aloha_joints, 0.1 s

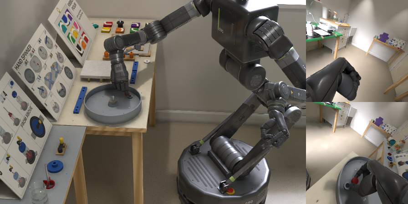R joints 59 16 -44 66 76 -79 -38, 549 -45 61, -14 6 -99, 31 95 2, 8, tips 17 30 125, 16 61 126, 7 45 63, -10 43 56, -22 42 51. L joints -32 33 52 133 10 -72 111, 290 608 164, 80 19 -57, 23 -97 0, 0, tips 21 -44 81, 17 -48 124, 6 -44 74, -10 -41 66, -22 -39 60. Torso joints 281. Base. Camera 1117 1516 1162, -33 -75 -57, -91 41 0
[-0.554, 0.568, 0.904, 2.318, 0.182, -1.255, 1.941, 0.00, 0.021, -0.044, 0.081, 0.017, -0.048, 0.124, 0.006, -0.044, 0.074, -0.010, -0.041, 0.066, -0.022, -0.039, 0.060, 1.026, 0.285, -0.766, 1.156, 1.323, -1.380, -0.663, 0.08, 0.017, 0.030, 0.125, 0.016, 0.061, 0.126, 0.007, 0.045, 0.063, -0.010, 0.043, 0.056, -0.022, 0.042, 0.051, 0.281, 0.000, 0.000, 0.000]

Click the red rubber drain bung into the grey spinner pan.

[-0.554, 0.568, 0.904, 2.318, 0.182, -1.254, 1.941, 0.00, 0.021, -0.044, 0.080, 0.017, -0.048, 0.124, 0.006, -0.044, 0.074, -0.010, -0.040, 0.067, -0.022, -0.039, 0.060, 1.025, 0.285, -0.766, 1.157, 1.323, -1.379, -0.662, 0.00, 0.018, 0.046, 0.120, 0.018, 0.045, 0.121, 0.007, 0.045, 0.062, -0.010, 0.043, 0.056, -0.021, 0.042, 0.051, 0.281, 0.000, 0.000, 0.000]
